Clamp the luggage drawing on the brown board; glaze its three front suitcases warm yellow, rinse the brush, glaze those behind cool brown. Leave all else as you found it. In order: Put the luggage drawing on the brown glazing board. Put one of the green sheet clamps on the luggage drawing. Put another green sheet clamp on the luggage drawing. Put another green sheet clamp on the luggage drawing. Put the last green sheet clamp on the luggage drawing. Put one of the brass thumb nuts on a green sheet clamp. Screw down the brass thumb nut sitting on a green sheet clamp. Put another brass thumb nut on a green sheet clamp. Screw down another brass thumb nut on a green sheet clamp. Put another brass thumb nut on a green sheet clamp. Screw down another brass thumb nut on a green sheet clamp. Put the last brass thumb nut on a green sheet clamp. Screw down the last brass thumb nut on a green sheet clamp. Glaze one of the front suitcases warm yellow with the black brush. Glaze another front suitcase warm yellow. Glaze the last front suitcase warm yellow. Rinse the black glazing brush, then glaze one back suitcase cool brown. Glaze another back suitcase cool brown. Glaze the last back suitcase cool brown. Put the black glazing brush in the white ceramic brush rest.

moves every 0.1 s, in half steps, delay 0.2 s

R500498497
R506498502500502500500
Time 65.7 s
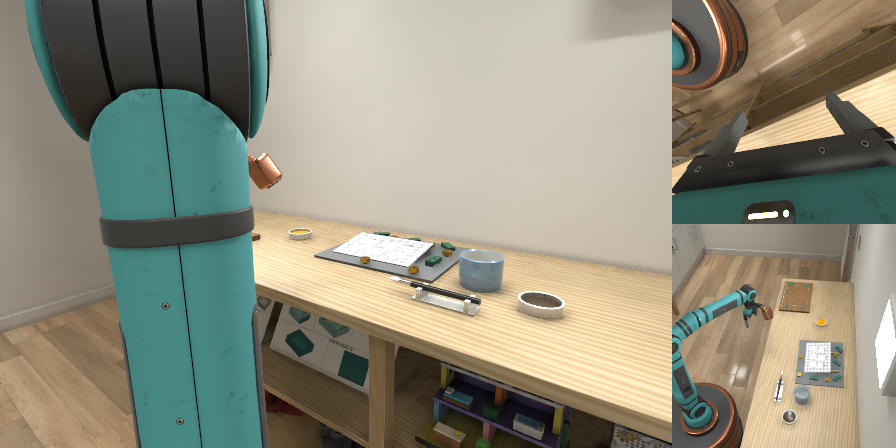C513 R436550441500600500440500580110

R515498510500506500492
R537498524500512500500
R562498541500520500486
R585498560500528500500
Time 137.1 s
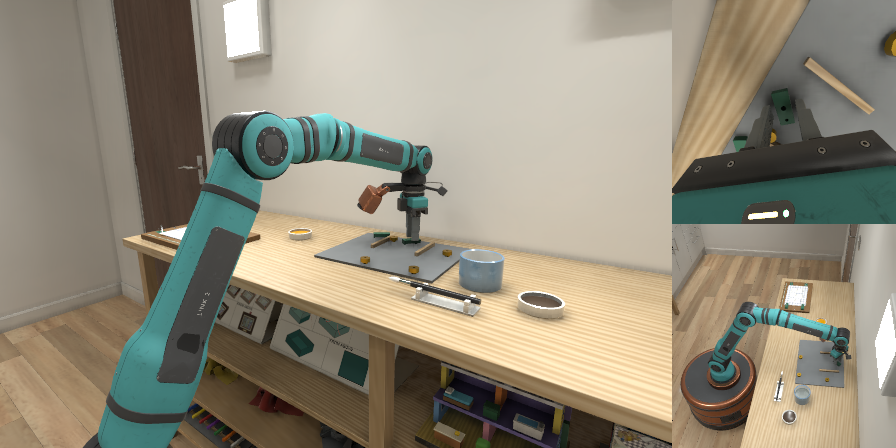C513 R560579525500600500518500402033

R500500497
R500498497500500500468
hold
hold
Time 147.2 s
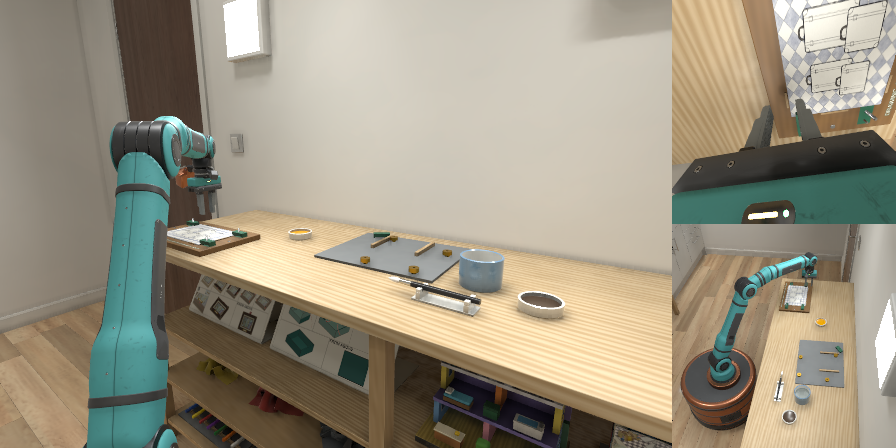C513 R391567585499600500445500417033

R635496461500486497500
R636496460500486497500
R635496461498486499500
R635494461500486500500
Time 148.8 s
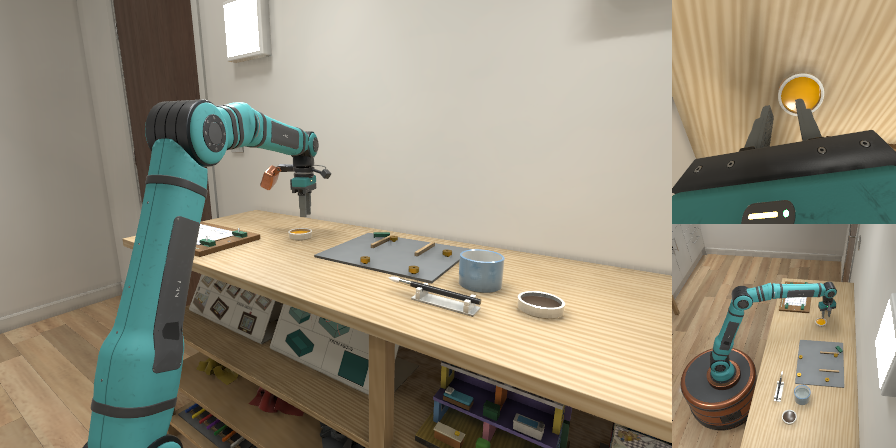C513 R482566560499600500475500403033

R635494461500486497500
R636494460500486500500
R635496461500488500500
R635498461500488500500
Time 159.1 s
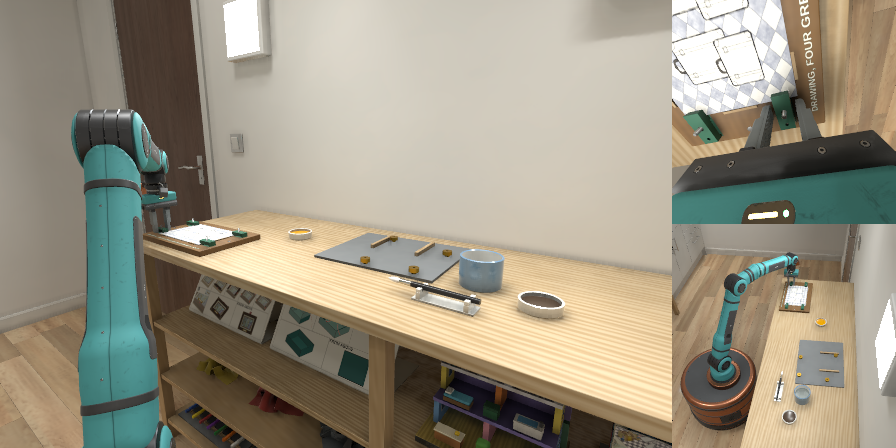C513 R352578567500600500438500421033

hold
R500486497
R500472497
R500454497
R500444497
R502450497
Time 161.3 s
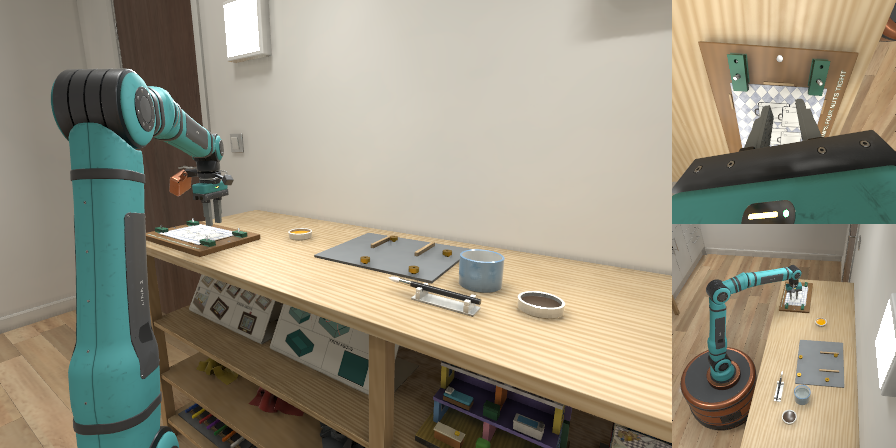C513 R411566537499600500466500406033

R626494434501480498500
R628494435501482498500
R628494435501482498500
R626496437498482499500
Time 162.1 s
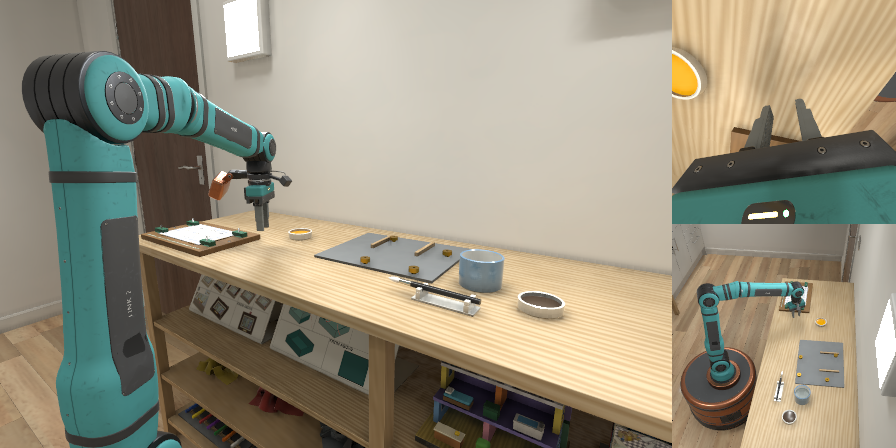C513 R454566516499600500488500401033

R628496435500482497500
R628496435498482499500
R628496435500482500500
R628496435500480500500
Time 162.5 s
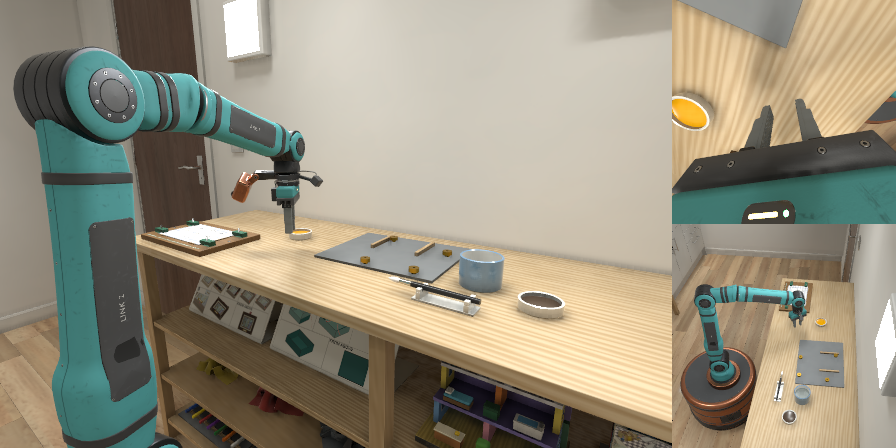C513 R475566505500600500499500400033

R629496436500480497500
R629496436500482497500
R628496435500482497500
R624500437498482499500
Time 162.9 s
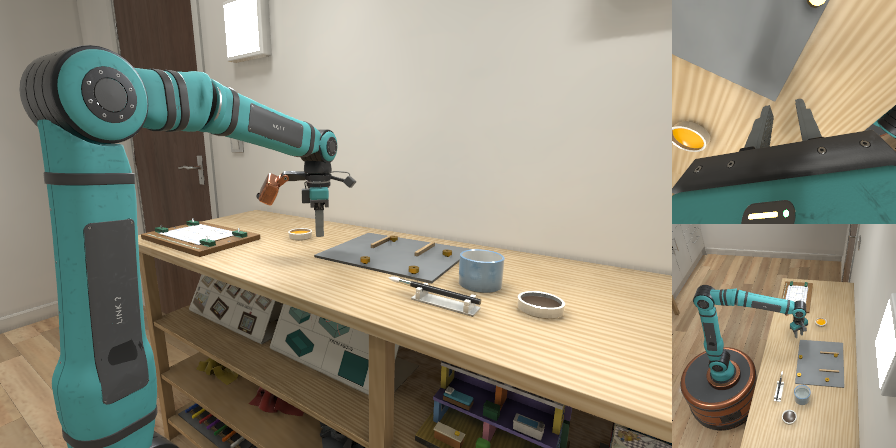C513 R494565496499600501509501400033

R615504441498484499500
R596508453498486499500
R570512466498490499500
R540518481
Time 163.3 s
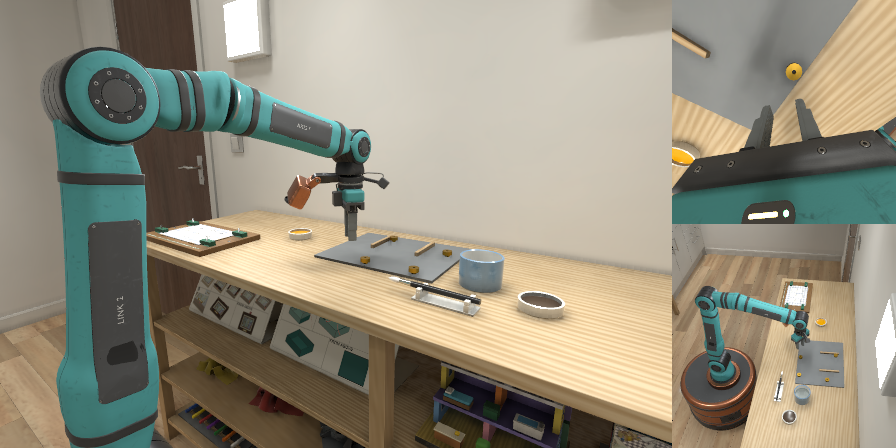C513 R516566485499600500520501402033

R520524490
R505528497
R500528497
R498520499501500498500
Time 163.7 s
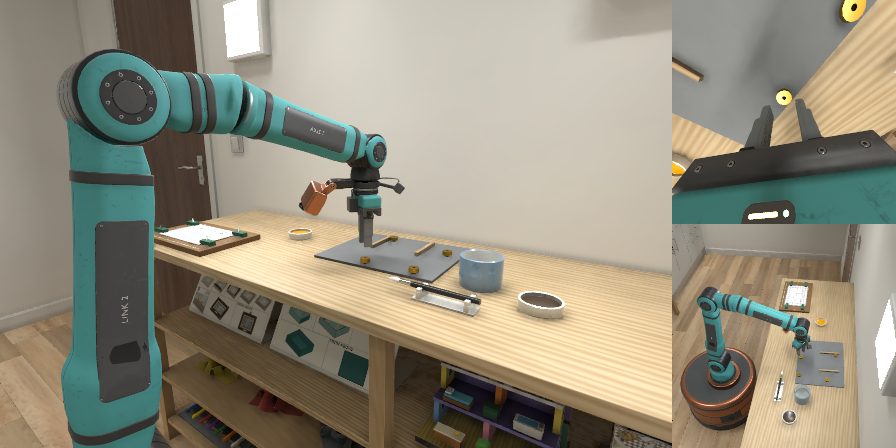C513 R521570483500600500522500403033

hold
R498502499
hold
hold
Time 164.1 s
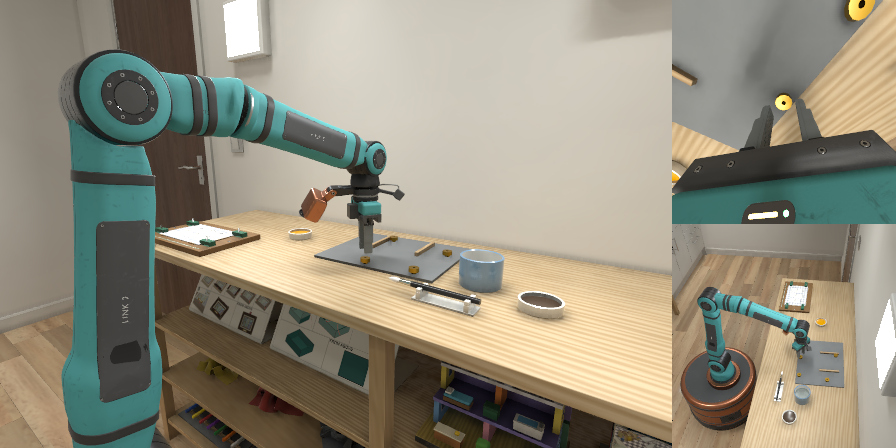C513 R521573482500600500522500403033

hold
hold
R497498500
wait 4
R500504500
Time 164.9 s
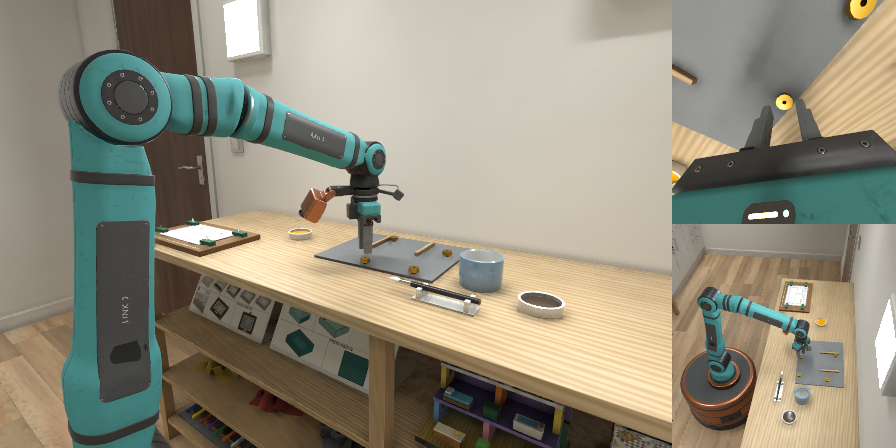C513 R521573483500600500522500403033

R501512498
R500524497
R500530497
R498530499
R498524499
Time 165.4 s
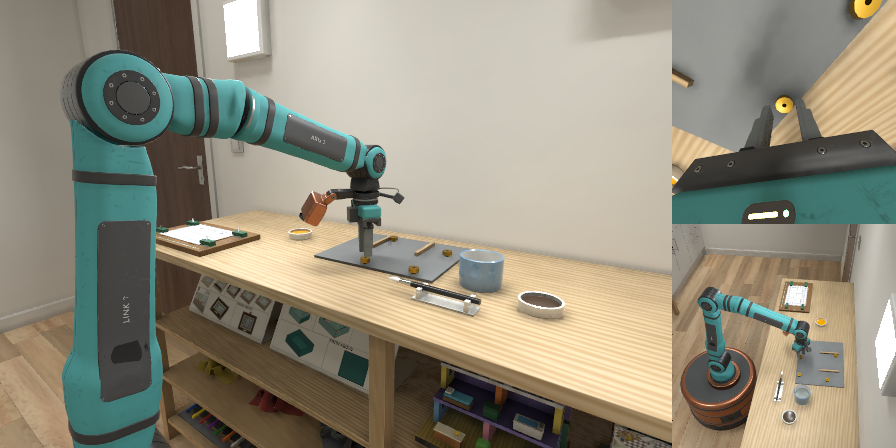C513 R521576483500600500522500403033

R498514499
R498506499
hold
R498498499500500500468
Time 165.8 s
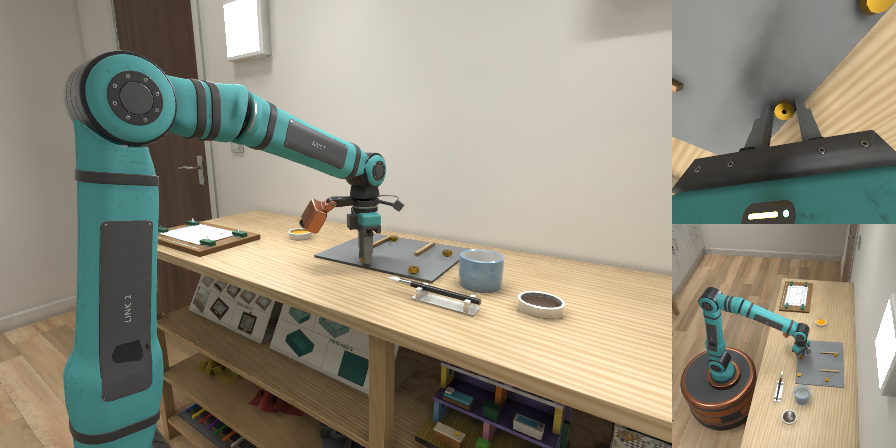C513 R521580483500600500522500403033

hold
hold
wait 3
R498486499
R496474499500498500500
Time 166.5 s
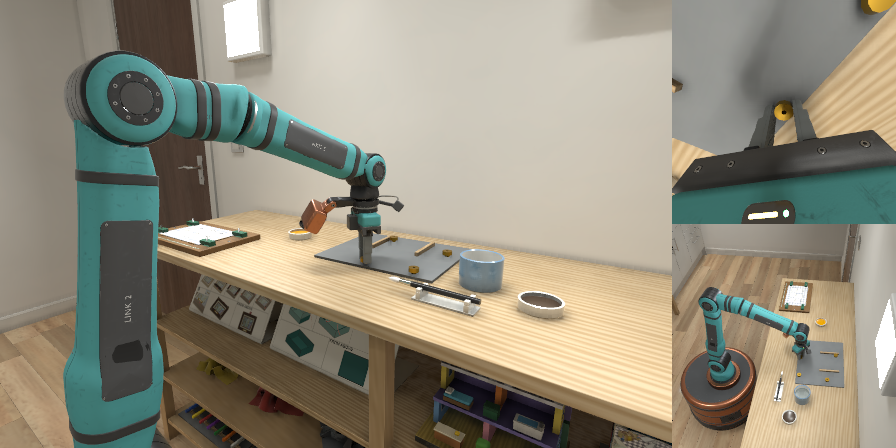C513 R521580483500600500522500403025

R481464505500494500500
R457462512500488500500
R425466525500480500500
R397472533500472500500
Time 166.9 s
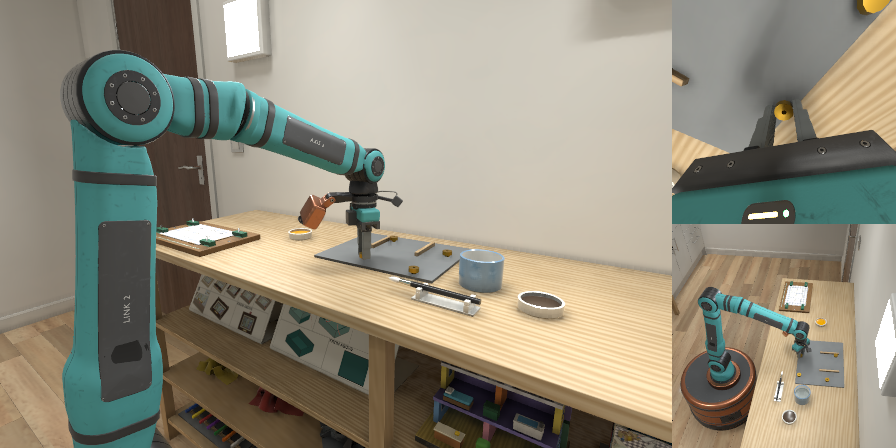C513 R518576484500600500525500403025

R377478540500466500500
R367480543500462500500
R363480545502462501500
R363480545500462503500
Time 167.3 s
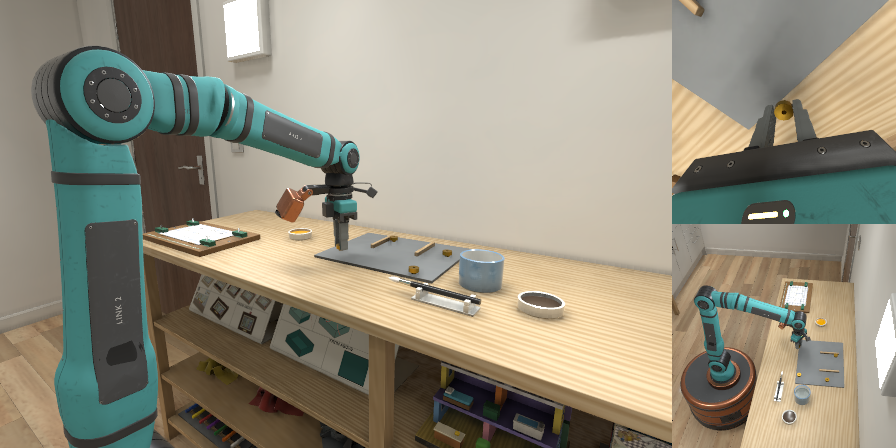C513 R500572490501600500542499409025

R363482545500462503500
R363484545500460503500
R362484546502460501500
R361482543502460501500
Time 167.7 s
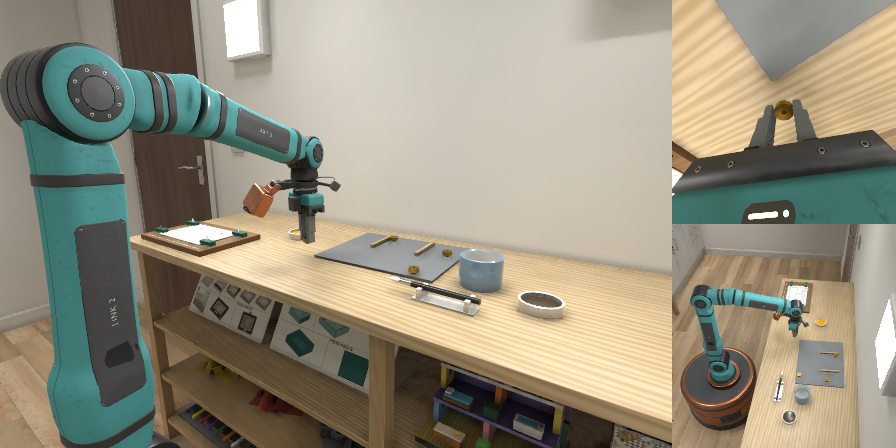C513 R477569498500600500561499421025

R361482543502462501500
R361484543500462503500
R362486546499462502500
R362486546499460502500
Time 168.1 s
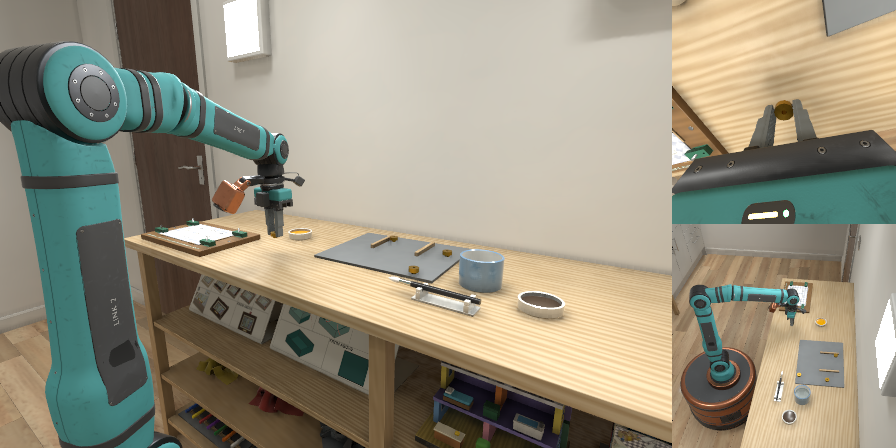C513 R454567506501600500577500436025

R362488546502460501500
R361488543502460501500
R361492543502462501500
R363494545500462503500
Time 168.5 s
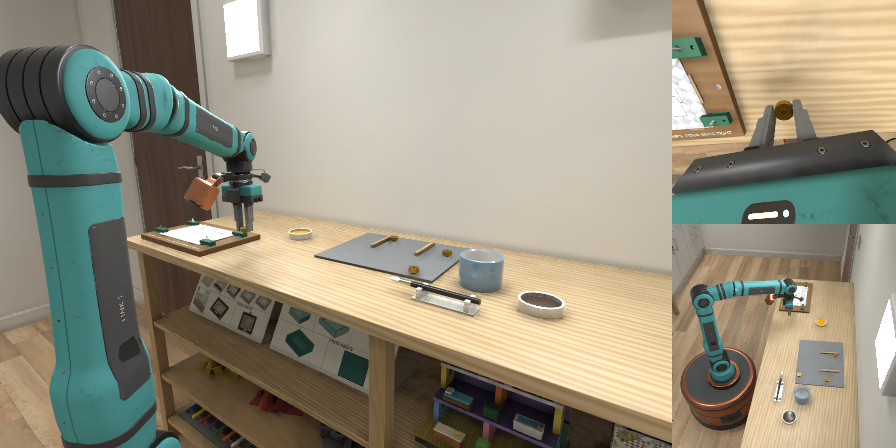C513 R434565513501600500588499453025

R373498542500464503500
R390500536500468503500
R422508525502478501500
R452514516500486500500
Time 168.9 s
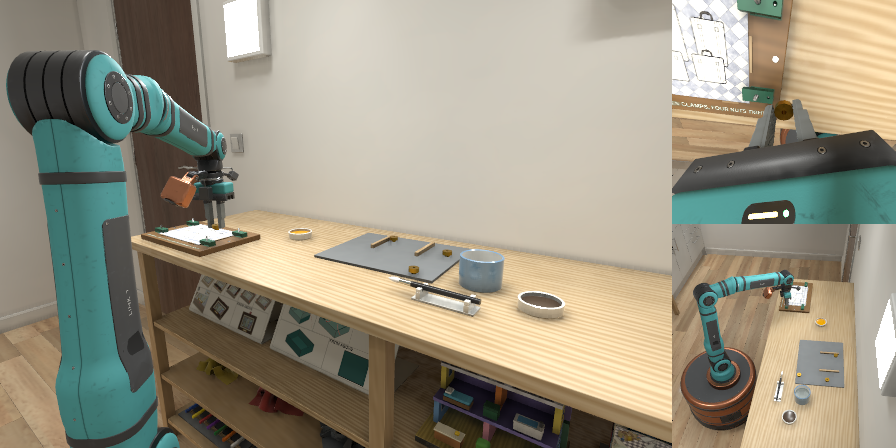C513 R410565521500600500597500475025

R478512505
R492506501
hold
hold
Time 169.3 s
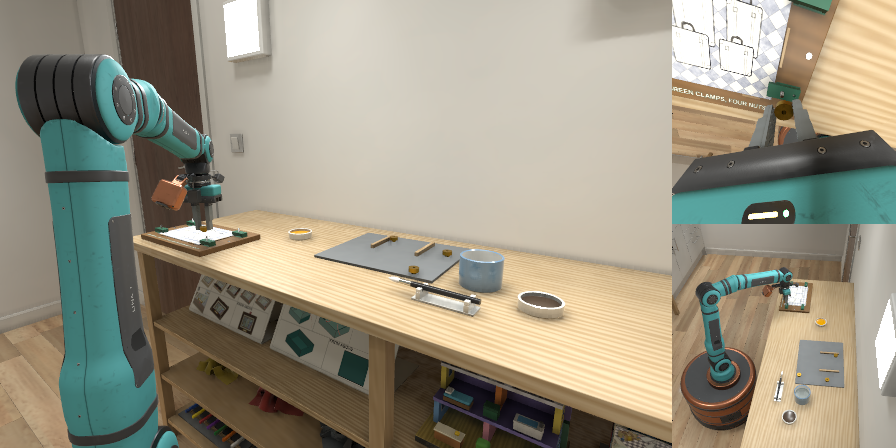C513 R404567523500600500598500481025

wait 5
R501496496
hold
hold
hold
hold
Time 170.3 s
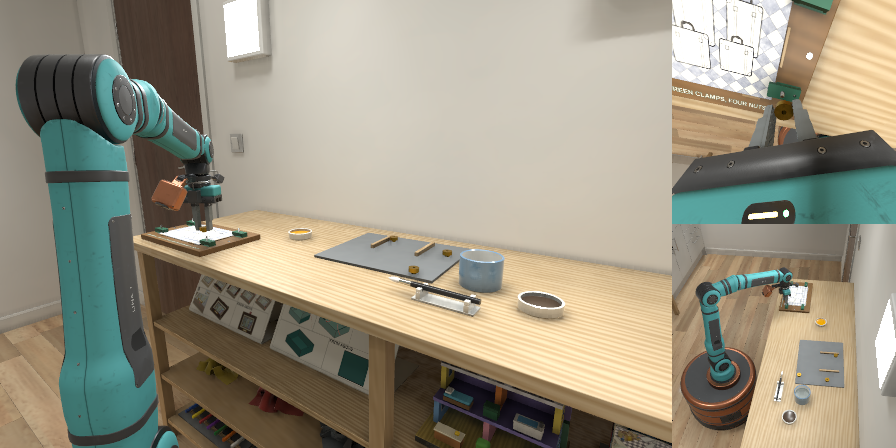C513 R404567523500600500598500481025

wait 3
R500502503
R501506508
R501510511
R501512511
R501512506
R500510500
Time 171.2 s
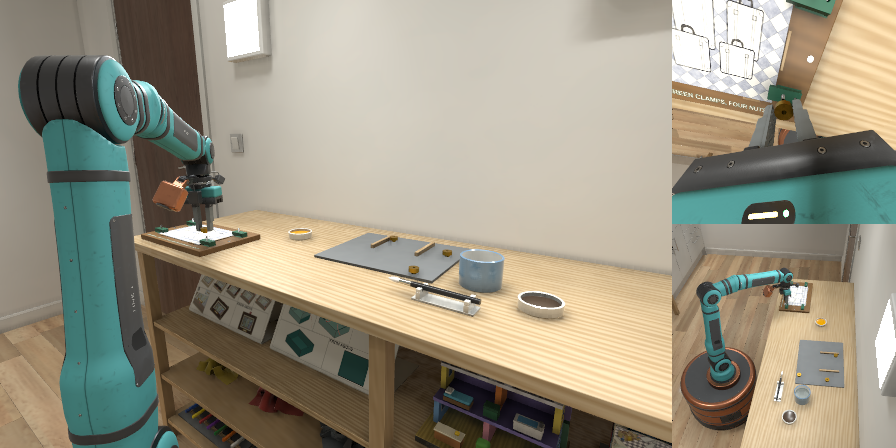C513 R404569525500600500598500481025

R500506497
R500504497
R500504497
hold
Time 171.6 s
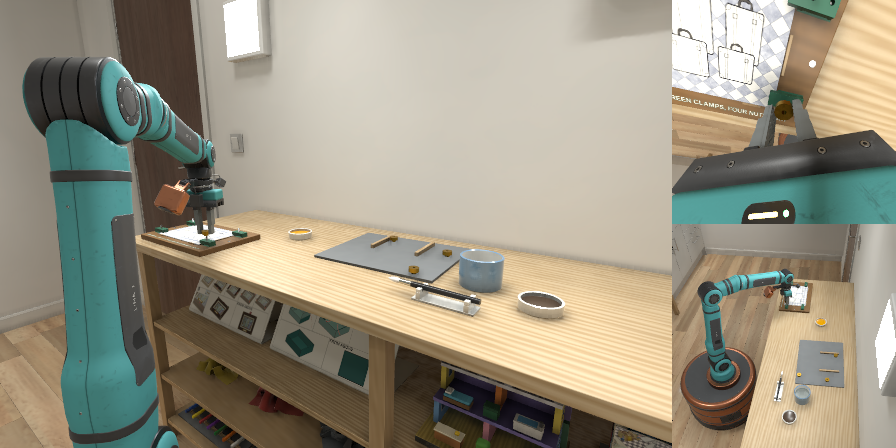C513 R404571525500600500598500481025

R500500497
hold
hold
R500502497
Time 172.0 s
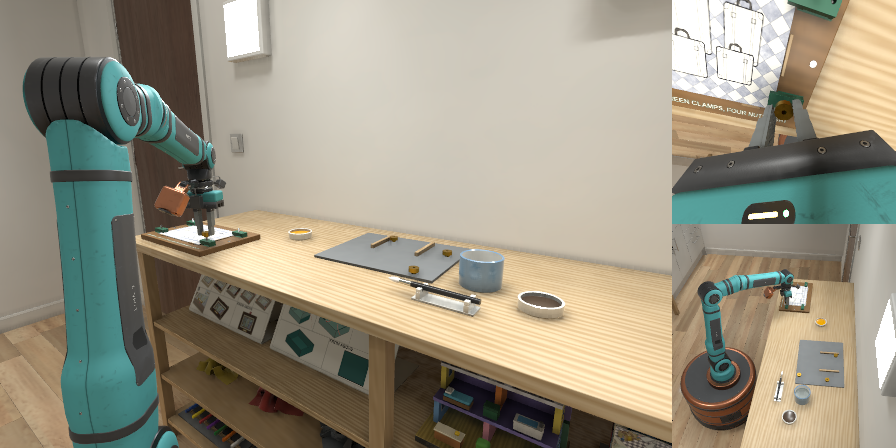C513 R404571525500600500598500481025

R500506497
R500508497
R500508497
hold
R500502497502508501500
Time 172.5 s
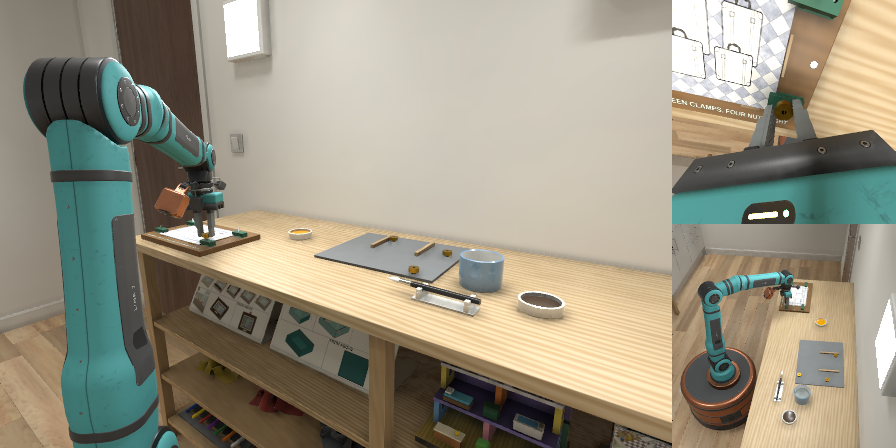C513 R404573525500600500598500481025

R500498497500546500500
R500498497500590500500
R500498497500622500500
R500498497500636500500
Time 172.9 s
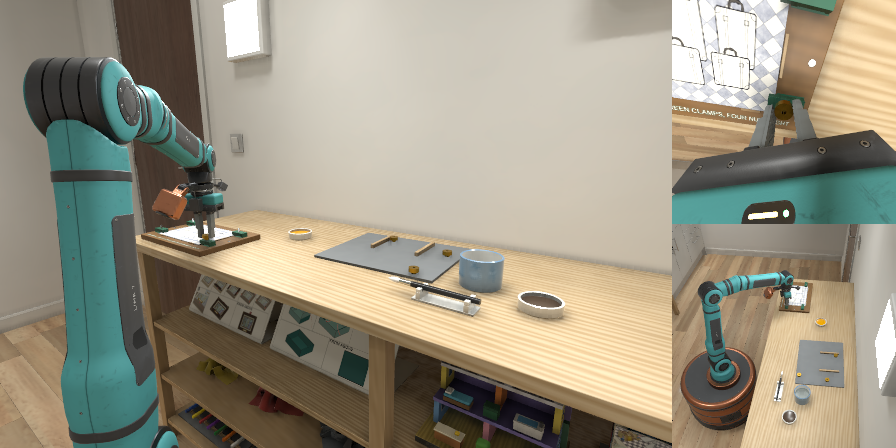C513 R404573525500600500592500461025

R500498497500640500500
R500498497500642500500
R500498497501642498500
R500498497501640498500
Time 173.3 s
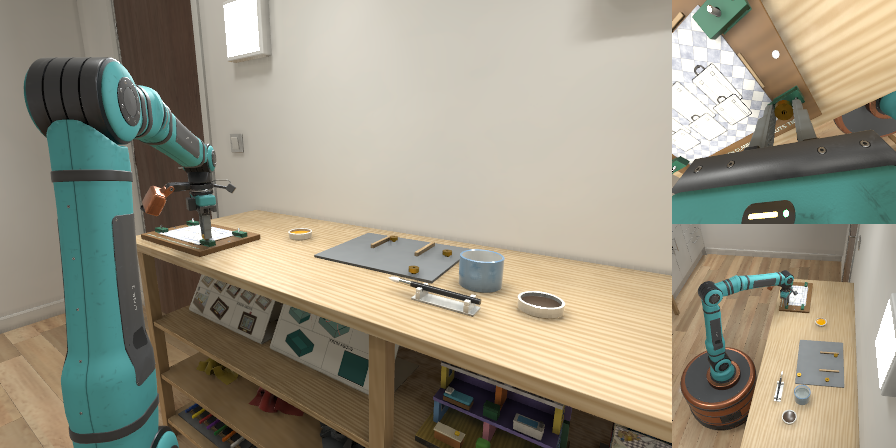C513 R404573525500600499536500407025

R500498497501640498500
R500498497503640500500
R500498497503642500500
R500498497501642498500
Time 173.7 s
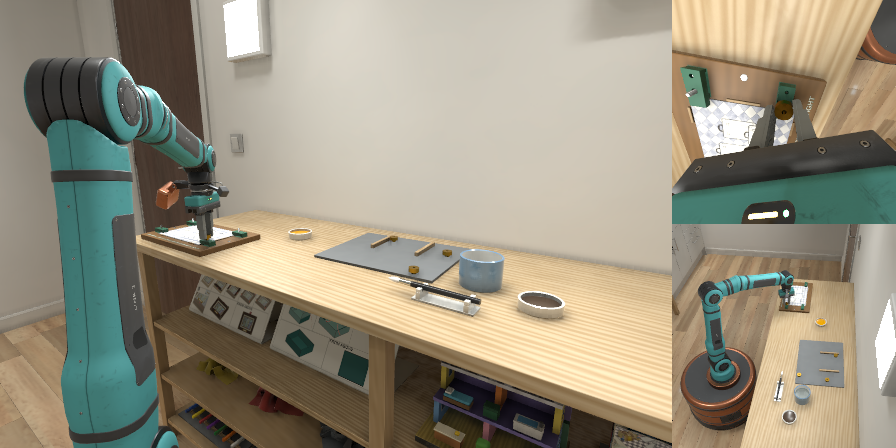C513 R404573525500600499465499406025

R500498497501642498500
R500498497501640498500
R500498497501640498500
R500498497501640498500
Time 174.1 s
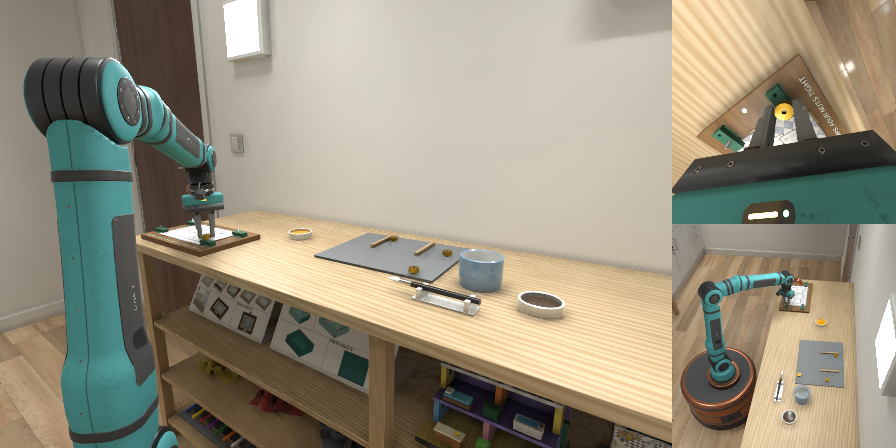C513 R404574525500600500404499472025

R500498497501640498500
R500498497500642497500
R500498497498642499500
R500498497498642499500
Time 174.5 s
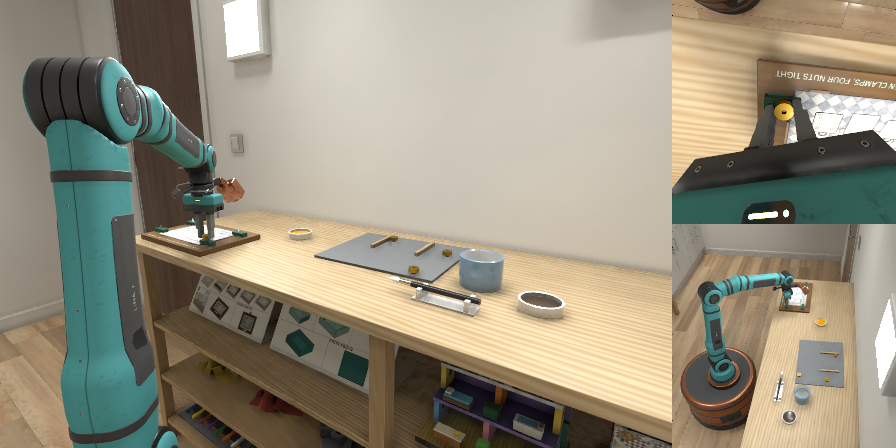C513 R404574525499600500409499541025

R500498497498640499500
R500498497498640499500
R500498497498640499500
R501498498498642499500
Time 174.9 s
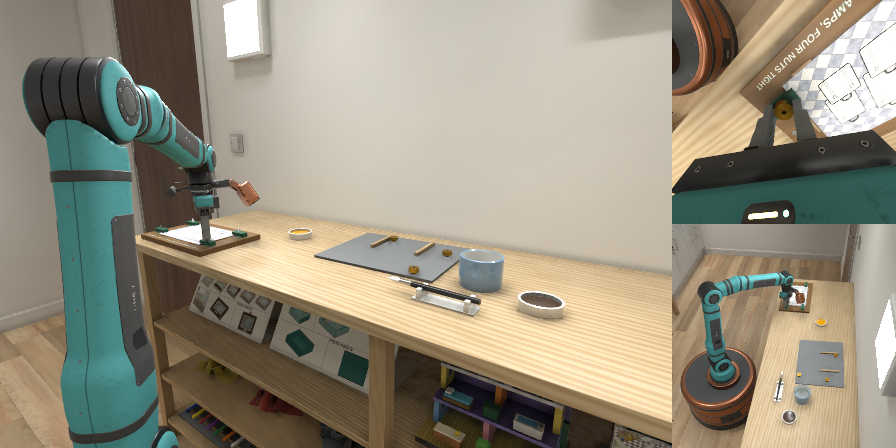C513 R404574525500600501479499598025

R501498498498642499500
R500498497498642499500
R500498497500640500500
R500498497500632500510
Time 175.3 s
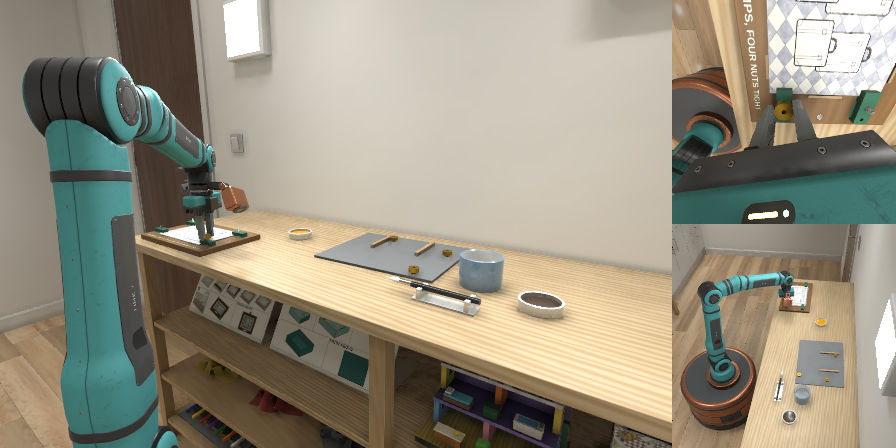C513 R404574525500600500557500582025

R500498497500596500508
hold
hold
R500498497500496500500
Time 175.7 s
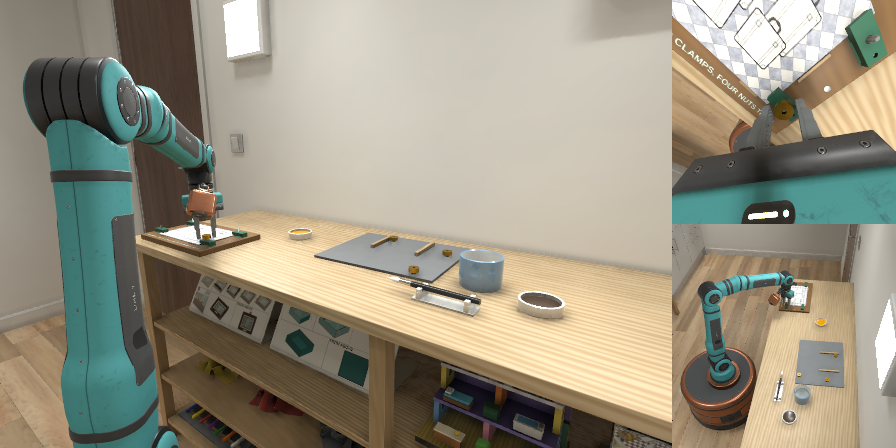C513 R404574525501600500594499534033

R500498497500454500500
R500498497500410500500
R500496497499376502500
R500496497499364502500
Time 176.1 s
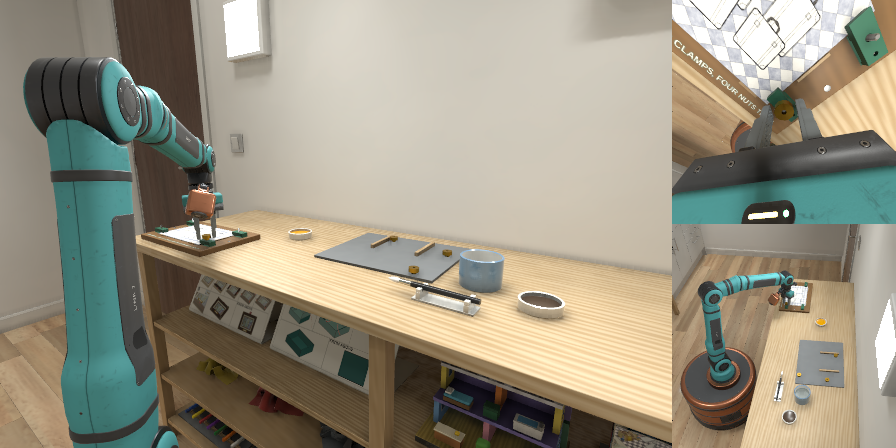C513 R404574525500600500589500545033

R500496497500360500500
R500498497502358501500
R500498497502358501500
R500498497500358500500
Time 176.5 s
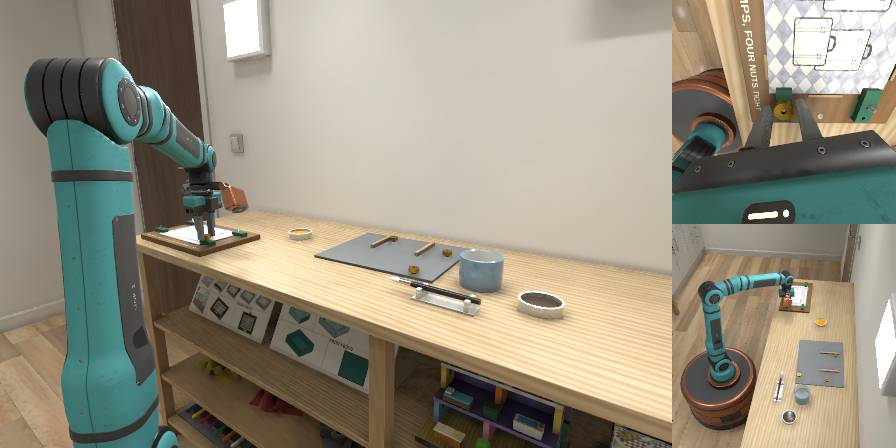C513 R404574525500600500522501598033

R498496499501360498500
R498496499503360500500
R500496497502360501500
R500498497502358501500
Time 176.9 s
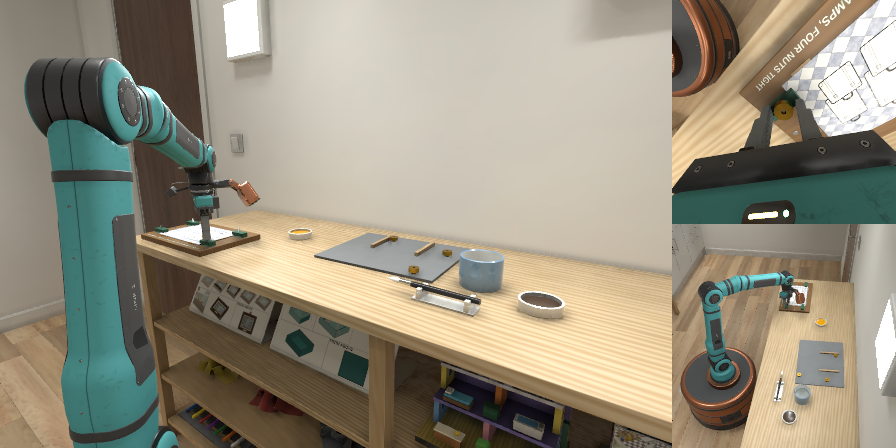C513 R404574525500600500443501582033

R500498497500358500500
R500498497500358500500
R500496497500360500500
R501496498502360501500
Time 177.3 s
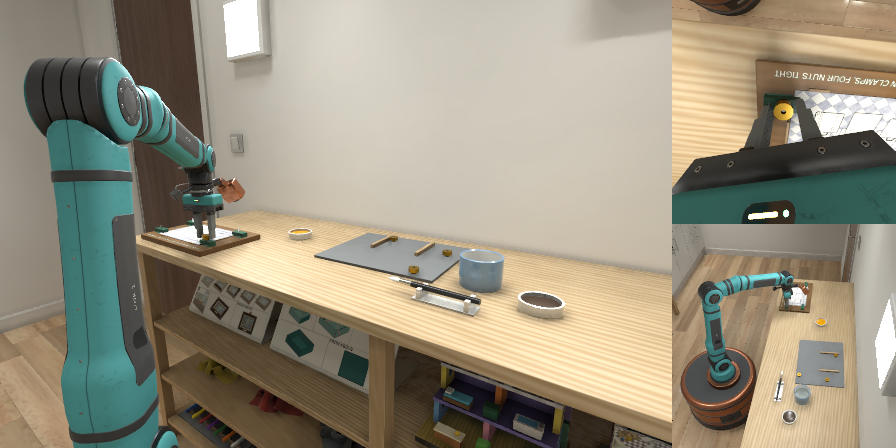C513 R404574525500600500401500514033

R501496498500360503500
R500498497499360502500
R500498497500360500500
R500498497500358500500
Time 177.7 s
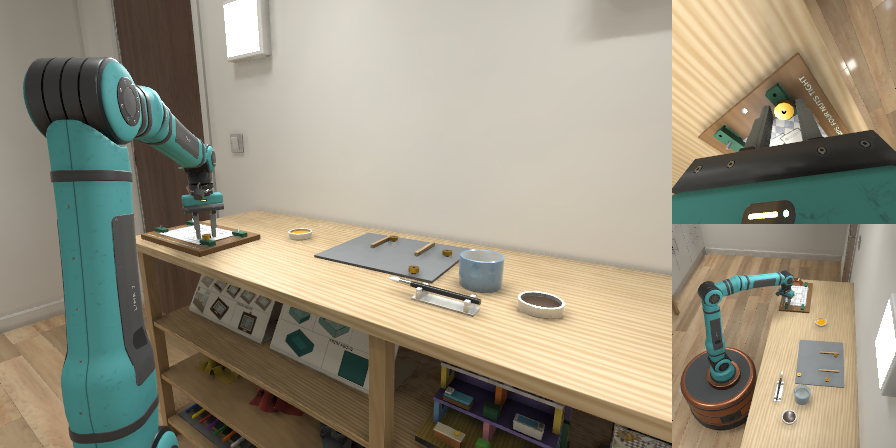C513 R404574525500600500422500437033

R500496497500358500500
R500496497499358502500
R500498497499360502500
R501498498499360502500
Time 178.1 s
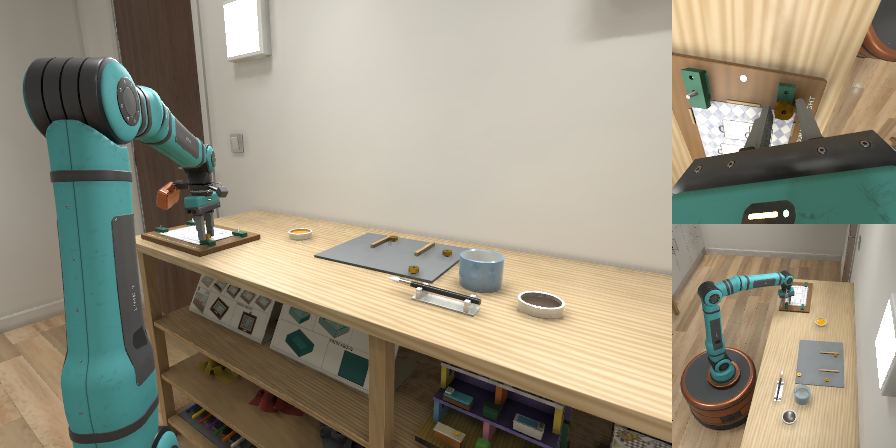C513 R404574525500600500493500400033

R500498497500360500500
R500496497500360500500
R500496497500358500500
R500498497500366500500
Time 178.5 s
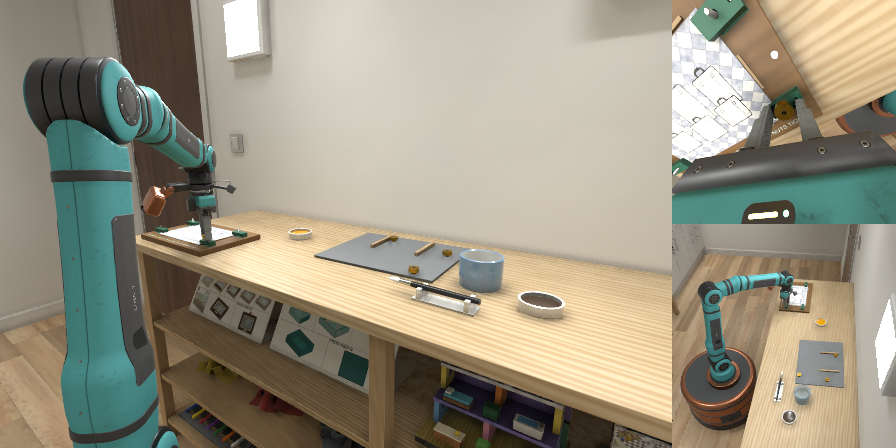C513 R404574525500600500568500427033

R498498499500404500500
hold
hold
R500498497498496499467
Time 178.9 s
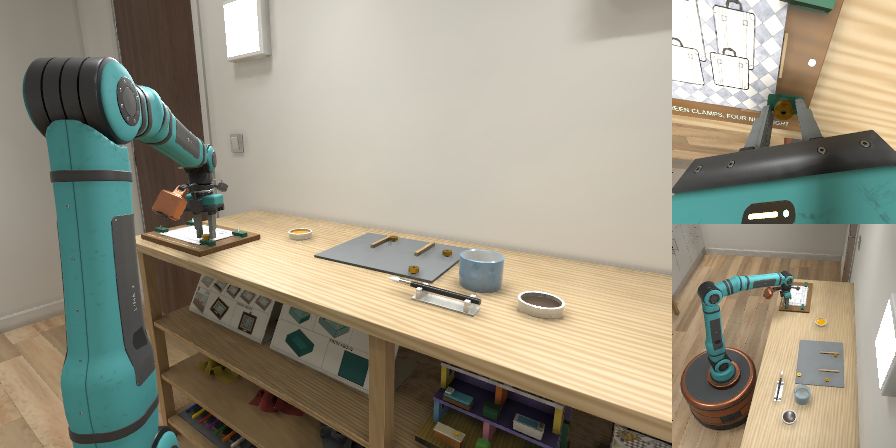C513 R404574525499600500598501480033

hold
hold
hold
hold
hold
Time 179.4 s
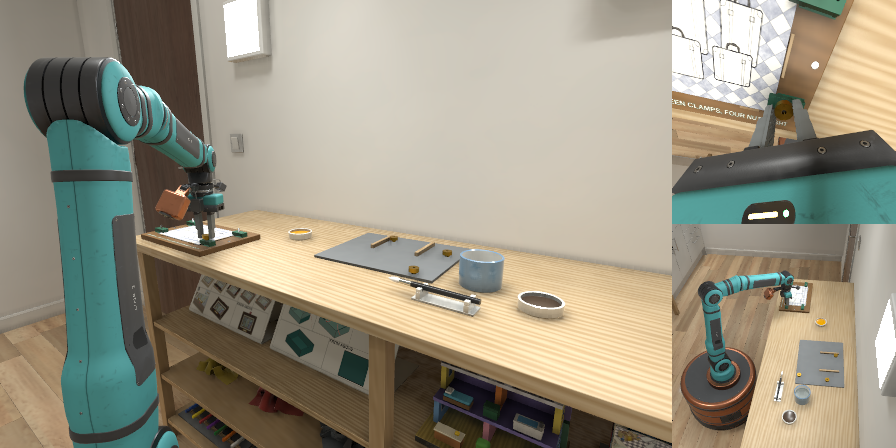C513 R404574525500600500598500482025

R500498497501546498500
R500498497501592498500
R500498497501628498500
R500498497500638500500
R500498497500640500500
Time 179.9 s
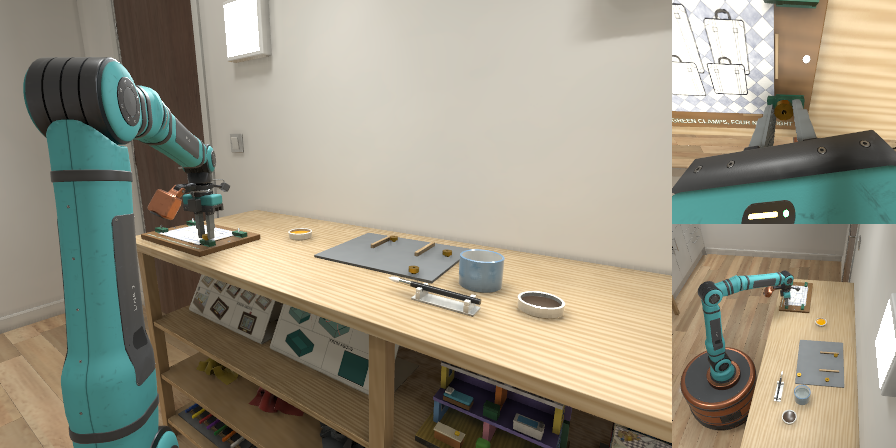C513 R404574525500600500583500444025

R500498497500640500500
R500498497502640501500
R500498497502642501500
R500498497500642500500
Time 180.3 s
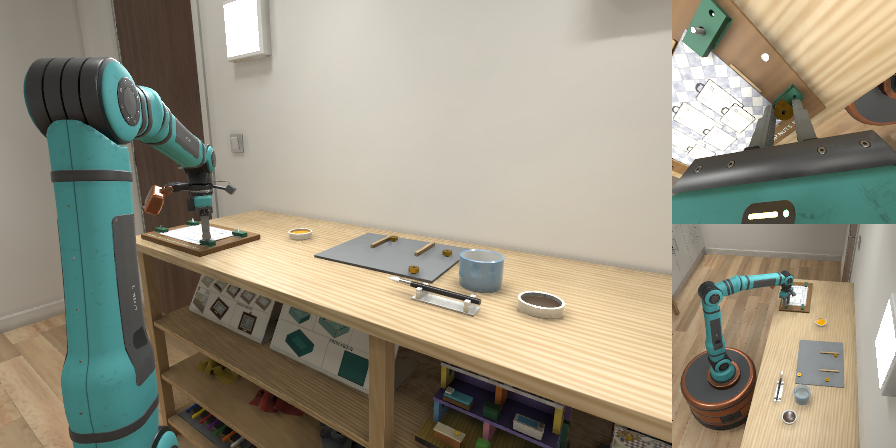C513 R404574525500600500526500403025

R500498497501642498500
R500498497501640498500
R500498497501640498500
R500498497501640498500
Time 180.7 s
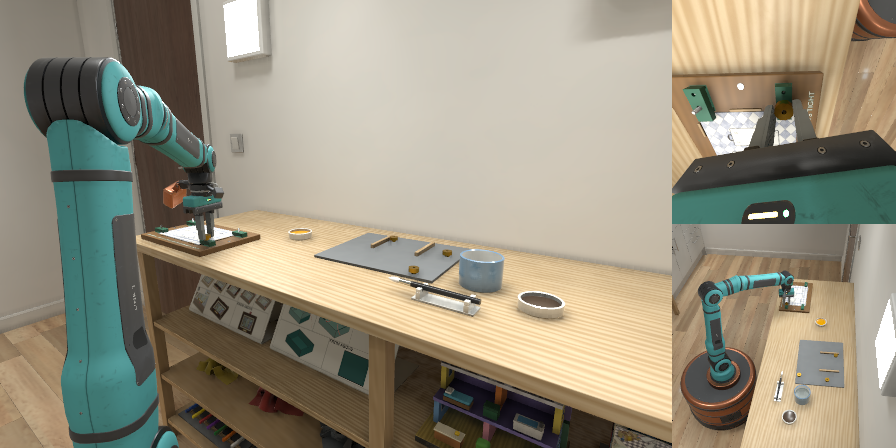C513 R404574525500600499438500421025

R500498497501642498500
R500498497501642498500
R500498497501642498500
R500498497501640498500
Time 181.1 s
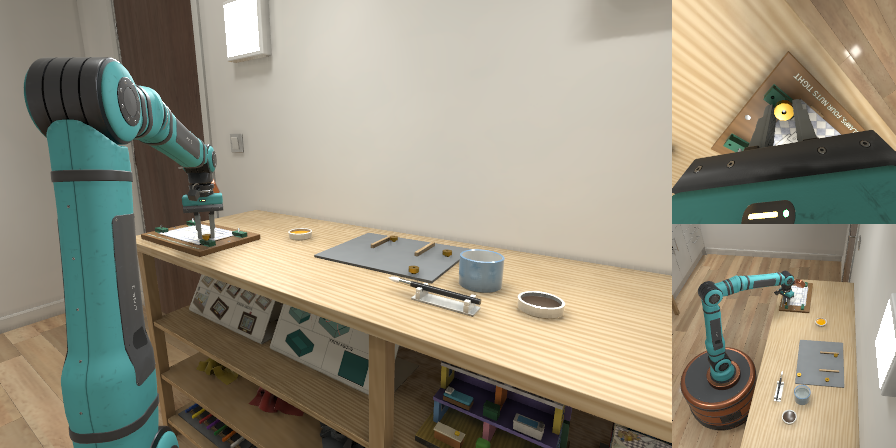C513 R404574525499600500400499492025

R500498497500640497500
R500498497498640499500
R500498497498642499500
R500498497498642499500
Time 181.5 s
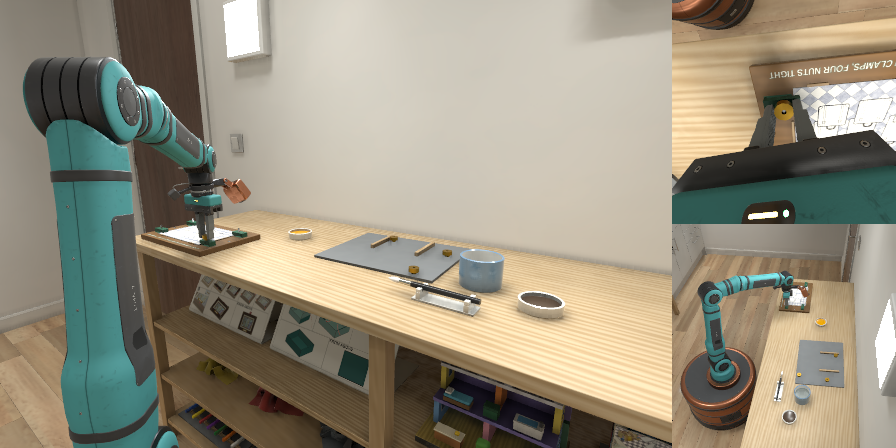C513 R404574525499600500426499567025

R500498497498642499500
R500498497498640499500
R500498497498640499500
R500498497498640499500
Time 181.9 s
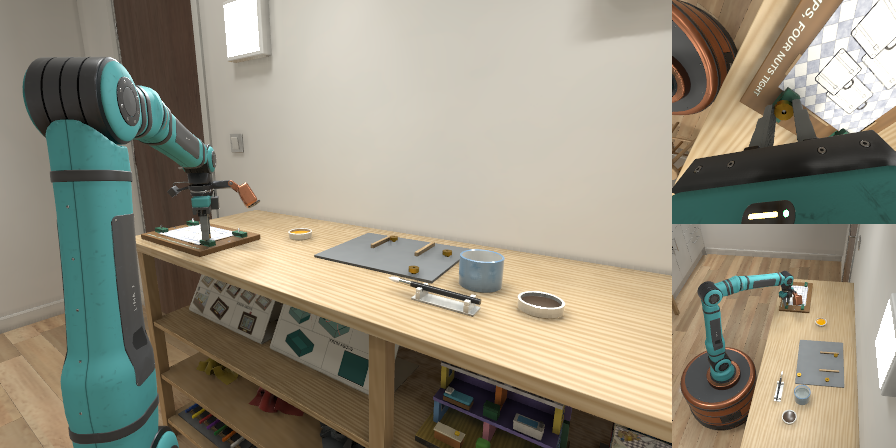C513 R404574525500600501499499600025

R500498497500642500500
R500498497500642500500
R500498497500634500510
R500498497500594500508
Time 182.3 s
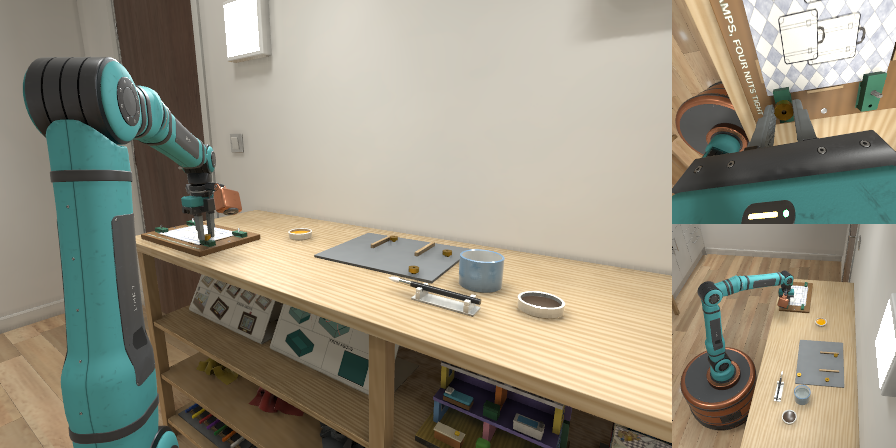C513 R404574525500600500573500569025

R500496497500550500500
hold
R500496497500496500500
R500498497500456500500
